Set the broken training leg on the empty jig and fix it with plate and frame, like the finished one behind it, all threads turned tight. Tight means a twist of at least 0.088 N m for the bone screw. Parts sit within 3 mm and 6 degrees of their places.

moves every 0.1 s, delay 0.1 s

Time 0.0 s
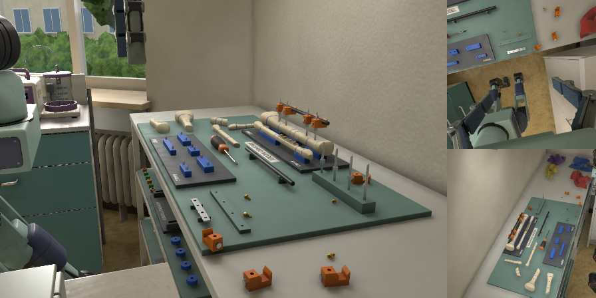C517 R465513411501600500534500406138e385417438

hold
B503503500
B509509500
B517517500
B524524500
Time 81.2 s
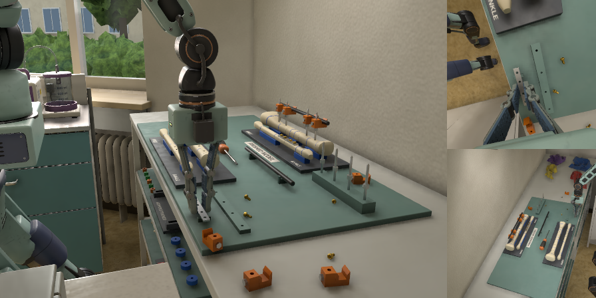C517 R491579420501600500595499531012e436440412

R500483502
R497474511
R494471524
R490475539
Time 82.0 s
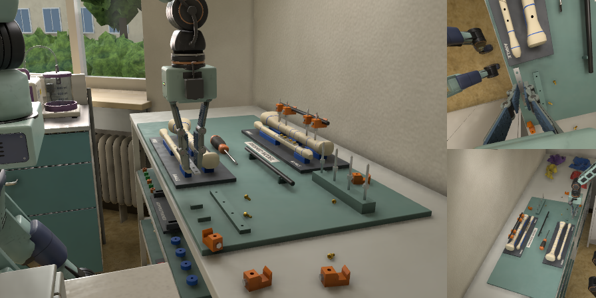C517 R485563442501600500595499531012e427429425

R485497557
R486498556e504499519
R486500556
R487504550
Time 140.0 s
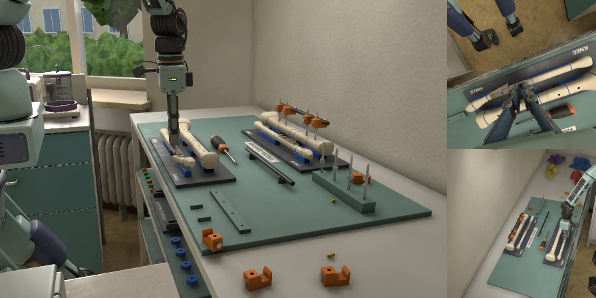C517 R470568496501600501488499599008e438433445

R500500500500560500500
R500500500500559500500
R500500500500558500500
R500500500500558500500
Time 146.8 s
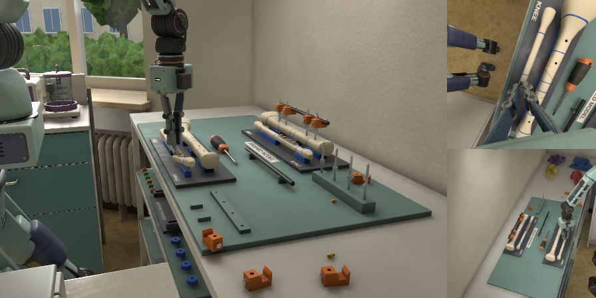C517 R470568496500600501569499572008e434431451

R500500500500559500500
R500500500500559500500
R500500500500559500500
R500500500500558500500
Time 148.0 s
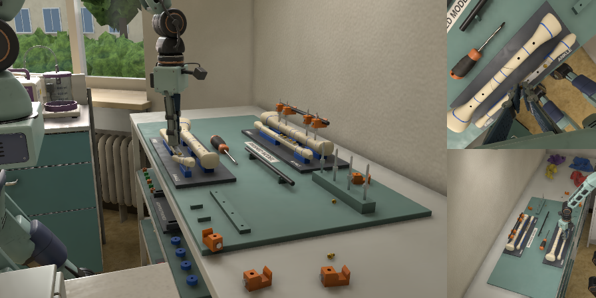C517 R470568496500600501470501405008e423429469

R500500500500558500500
R500500500500559500500
R500500500500558500500
R500500499500558500500
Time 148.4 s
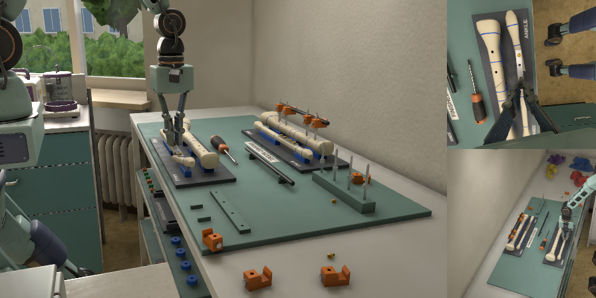C517 R470569496500600501407501463008e420429475

R500501499500559500500
R500501499500559500500e493503512
R500500500500559500500
R500500500500546500500
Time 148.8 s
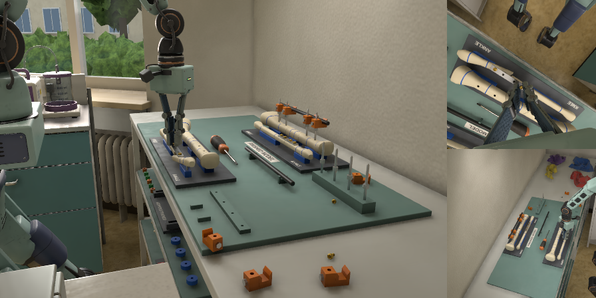C517 R470569496500600501413500550008e417430481

R500500500499522500500
hold
hold
R500500500500500500507
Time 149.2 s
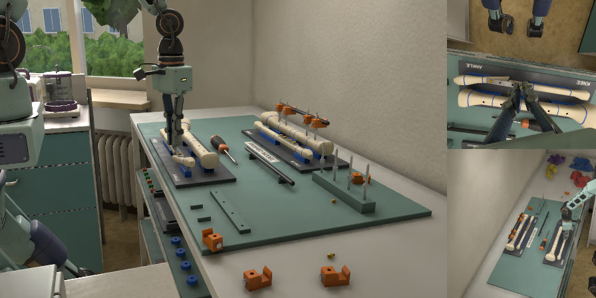C517 R470569496501600500432500574008e415431484

hold
hold
hold
R500500500500495500500
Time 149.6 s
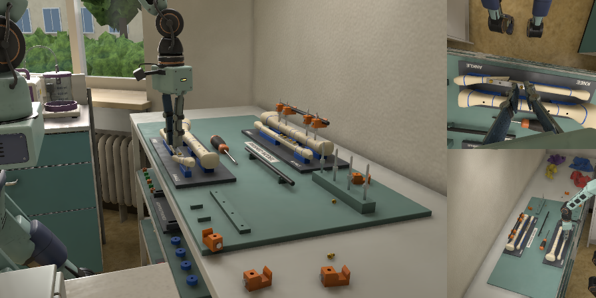C517 R470569496500600500432500574015e415431484

R500500500500475500500
R500500500500453500500
R500500499500443500500
R500500500500442500500
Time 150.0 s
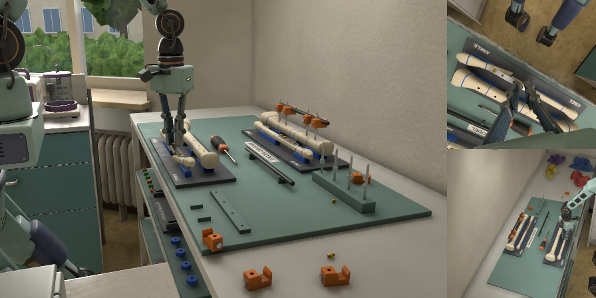C517 R470569496500600500406500534015e416430481

R500500500500441500500
R500500500500441500500
R500500500500440500500
R500500500500441500500
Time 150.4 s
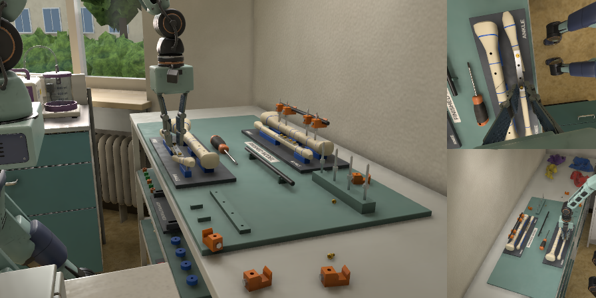C517 R470569496501600500415501448015e420429475

R500500500500442500500
R500500500500441500500
R500500500500442500500
R500500500500442500500
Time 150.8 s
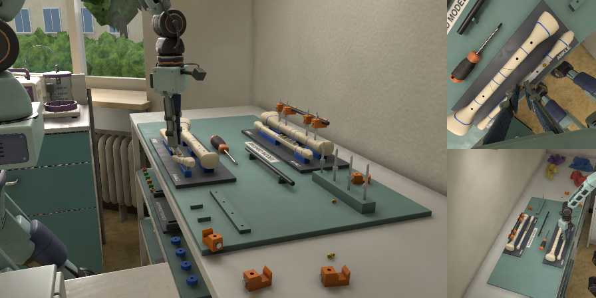C517 R470569496501600501487501401015e423429469

R500500500500440500500
R500500500499442500500
R500500500499441500500
R500500500500441500500
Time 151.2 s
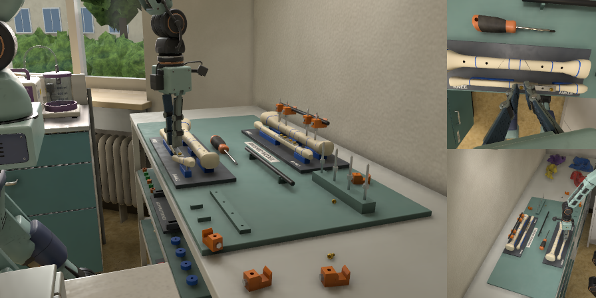C517 R470569496501600500569499428016e426429464

R500500500500441500500
R500500500500441500500
R500500500500442500500
R500500500499441500500
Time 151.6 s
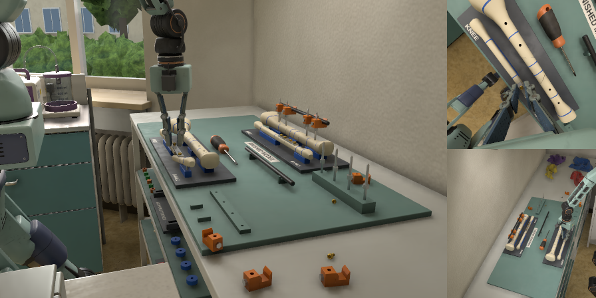C517 R470569496501600501600499509015e430429458

R500500500499442500500
R500500500500441500500
R500500499500441500500
R500500500500441500500e513507480
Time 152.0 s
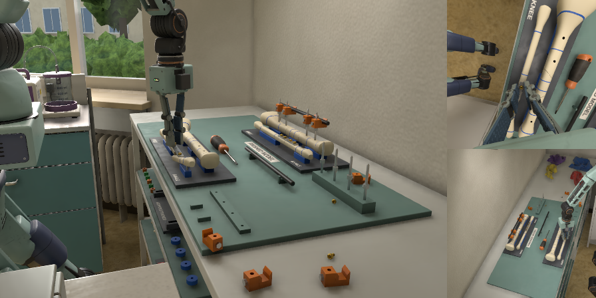C517 R470569496501600501556499583016e434431452

R500500501500442500500
R500500500500444500492
R500500500500465500500
hold
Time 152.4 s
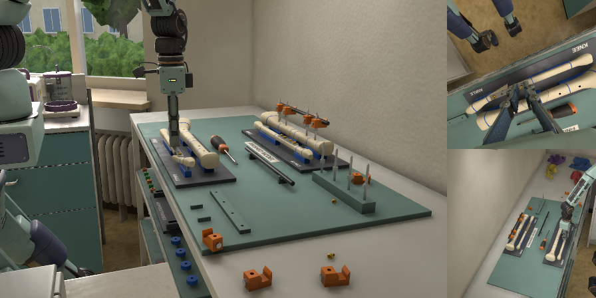C517 R470568496501600501477499597011e439434444

R500500500500499500500
R500501500500504500500
R500501500500525500500
R500501500500547500500
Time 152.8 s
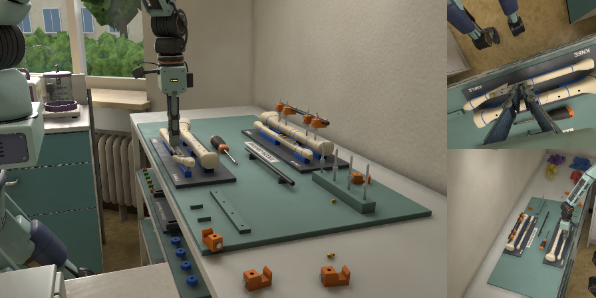C517 R470568496501600501480499598008e439434443

R499500500500558500500
R500500500500559500500
R500501500500559500500
R500501500500559500500
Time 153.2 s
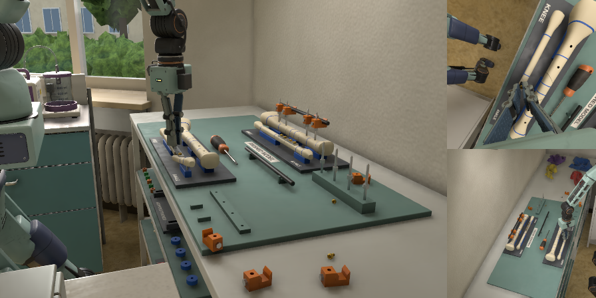C517 R470569496501600501561499579008e435432450

R500500500500558500500
R500500500500559500500
R500500500500559500500
R500500500500558500500
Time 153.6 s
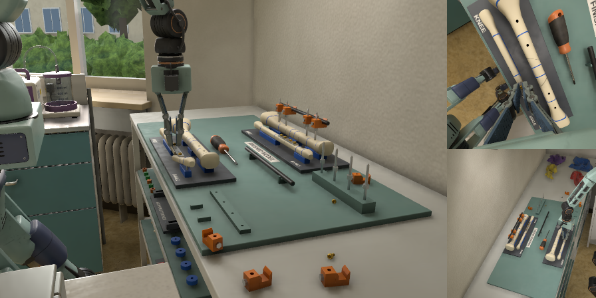C517 R470569496501600501600499502008e431430457

R500501500500559500500
R500501500500559500500
R500501500500559500500
R500501500500559500500
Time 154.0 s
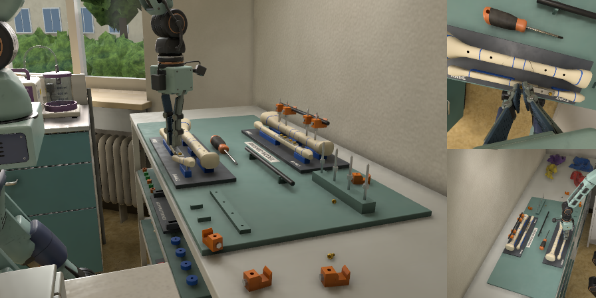C517 R470569496501600500565500424008e427429463

R500501500500560500500
R500501500500559500500
R500501500500558500500
R500501500500559500500
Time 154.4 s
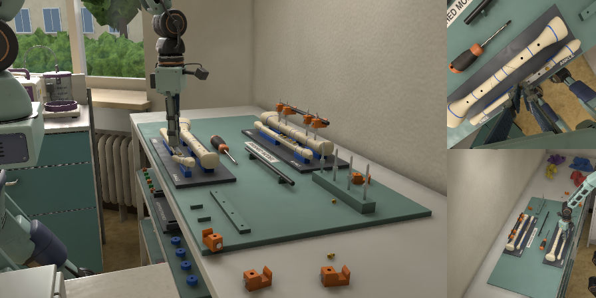C517 R470569496500600501481501402008e424429469

R500501500500559500500
R500501500500558500500
R500501500500559500500
R500501500500559500500
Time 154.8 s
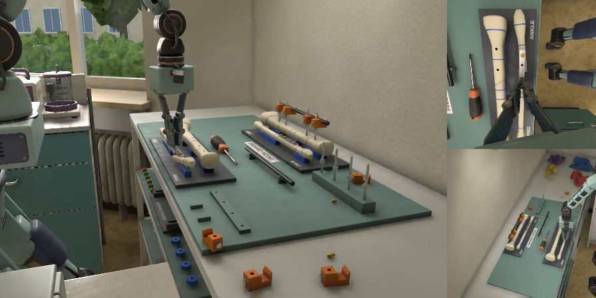C517 R470569496500600501411501454008e421429474

R500501500500558500500
R500501500500558500500
R500501500500558500500
R500501500499554500500
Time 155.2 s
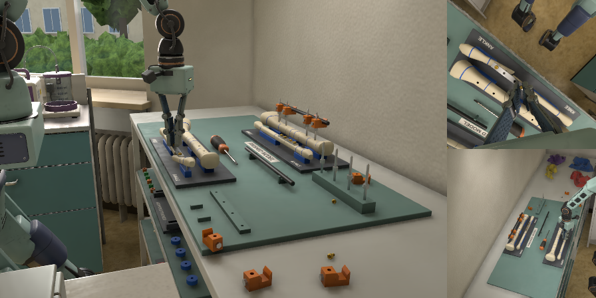C517 R470569496500600501408500540008e417430480

R500500500499535500500
hold
hold
R500501500500500500500
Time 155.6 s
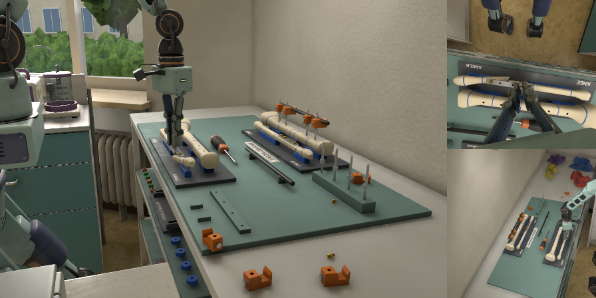C517 R470569496500600501432500574008e414431485

hold
R500501500500500500508
hold
hold
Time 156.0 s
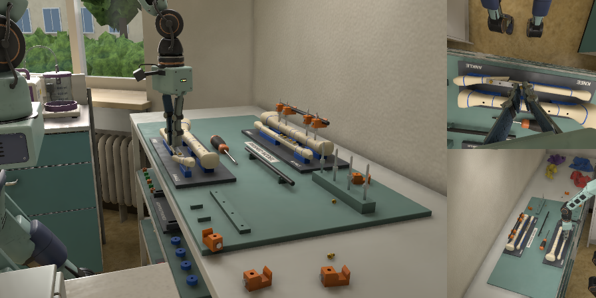C517 R470569496501600501433500574011e415431485

hold
R500500500500495500500
R500500500500475500500
R500501500500453500500
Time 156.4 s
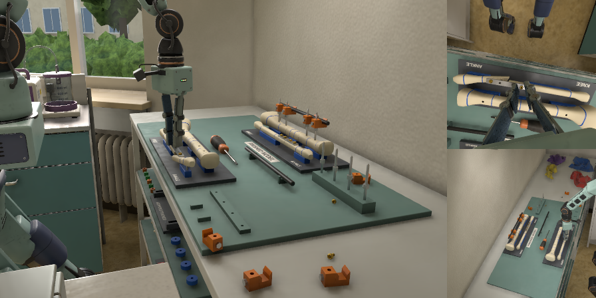C517 R470569496500600500427500568016e415431485

R500501500500443500500
R500501500500441500500
R500500500500441500500
R500500500500442500500
